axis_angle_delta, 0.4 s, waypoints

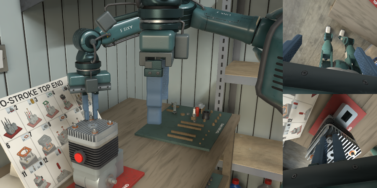R 579 -104 217, 0 1 -100, -87 -49 0, 13. L 356 179 359, 0 0 -100, 0 -100 0, 110. Base. Camera 307 642 516, 16 -94 -29, -99 -17 0

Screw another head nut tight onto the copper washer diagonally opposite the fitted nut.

right position: 0.0 0.0 -0.1; rotation: 0.00 0.00 -1.00 16.6; gripper: 0.0
left position: 0.0 0.0 0.0
base: 0.0 0.0 0.0
